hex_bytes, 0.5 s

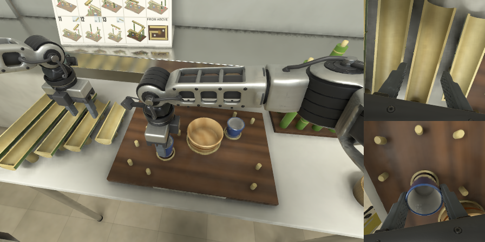R -51 439 267, 0 100 0, 14 0 99, 51. L -310 427 373, 0 100 0, 99 0 -14, 58. Base. Head 8 52. Camera 512, 0 78 62, 100 0 0

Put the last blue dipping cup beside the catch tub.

7FC8088A28008008009FC800800800800800800793800800800800800
